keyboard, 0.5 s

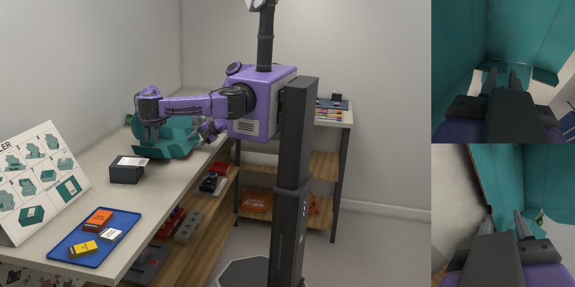R -103 728 1857, -78 59 22, -57 -81 16, 46. L -280 683 1757, -1 100 0, 96 1 -27, 29. Base. Camera 768, 0 37 93, 100 -1 0

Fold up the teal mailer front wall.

R> a1 f1 x40
